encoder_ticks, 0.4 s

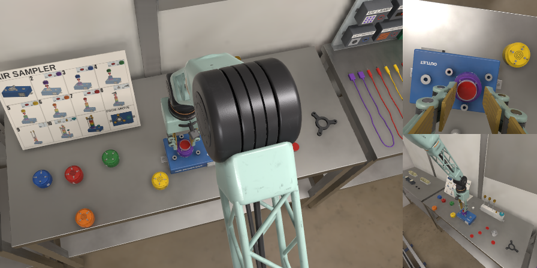R joints -1 46 103 0 31 1, 810 17 989, 0 0 -100, 0 100 0, 48. Torso joints 265. Base. Camera 318 148 2151, 39 -15 -91, -25 -97 5
2034,2576,3219,2048,2396,2063,48,265,0,0,2048

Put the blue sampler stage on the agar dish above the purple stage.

1961,2576,3201,2046,2416,2136,73,265,0,0,2048
